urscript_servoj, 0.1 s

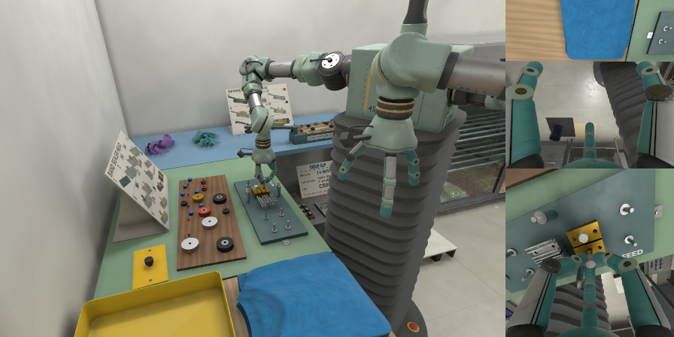R joints 46 90 -93 136 -148 71 27, 206 -409 85, -1 -2 -100, -98 -17 2, 9, tips 0 -12 146, 12 7 146, -11 6 146. L joints 99 33 -84 112 -119 120 -50, 436 122 360, 0 0 -100, 0 -100 0, 142, tips 0 82 147, 71 -41 147, -71 -41 147. Torso joints 497. Base. Camera 971 299 674, -63 -63 -46, -69 72 -4
servoj([0.8063, 1.5718, -1.6305, 2.3762, -2.5803, 1.2471, 0.4737]) # right
rq_move(238) # right
set_thumb([0.000, -0.012, 0.146]) # right
set_index([0.012, 0.007, 0.146]) # right
set_middle([-0.011, 0.006, 0.146]) # right
servoj([1.7359, 0.5742, -1.4689, 1.9627, -2.0811, 2.0905, -0.8733]) # left
rq_move(0) # left
set_thumb([0.000, 0.082, 0.147]) # left
set_index([0.071, -0.041, 0.147]) # left
set_middle([-0.071, -0.041, 0.147]) # left
set_torso([0.497])
set_base([0.000, 0.000, 0.0000])

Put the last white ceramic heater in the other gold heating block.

servoj([0.7975, 1.5611, -1.6369, 2.3650, -2.5907, 1.2360, 0.4845]) # right
rq_move(255) # right
set_thumb([0.000, 0.000, 0.140]) # right
set_index([-0.003, -0.002, 0.137]) # right
set_middle([0.003, -0.002, 0.137]) # right
set_base([0.000, 0.000, 0.0002])
